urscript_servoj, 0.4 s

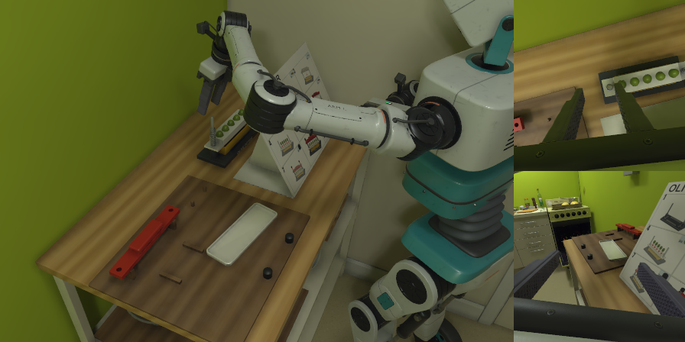R joints 6 1 -29 122 74 -78 143, 275 145 156, -17 97 -16, 97 13 -21, 128. L joints 123 62 -114 87 -89 82 46, 553 441 214, 31 12 -94, 40 -92 2, 50. Torso joints 377. Base. Camera -406 949 885, 63 -44 -64, -56 -83 2
servoj([0.1093, 0.0189, -0.5050, 2.1236, 1.2936, -1.3674, 2.4911]) # right
rq_move(0) # right
servoj([2.1388, 1.0820, -1.9910, 1.5154, -1.5509, 1.4276, 0.8063]) # left
rq_move(155) # left
set_torso([0.377])
set_base([0.000, 0.000, 0.0000])

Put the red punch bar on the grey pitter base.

servoj([0.1097, 0.0185, -0.5056, 2.1244, 1.2922, -1.3676, 2.4922]) # right
servoj([2.1730, 1.1873, -1.9985, 1.4799, -1.5724, 1.5635, 1.0220]) # left
set_base([0.000, 0.000, -0.0002])
